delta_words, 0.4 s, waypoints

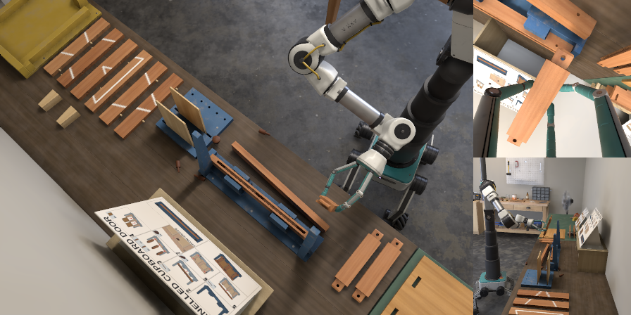R 205 1238 318, -65 31 -70, 73 -1 -68, 50, tips 0 -46 203, 22 9 199, -22 9 199. Base. Camera 2255, -7 93 36, 100 8 0

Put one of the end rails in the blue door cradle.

R left 73 up 3 near 40 tipnear 13 ccw 1 tipleft 12 close 15t500527496i491480494m508481494 B500500500
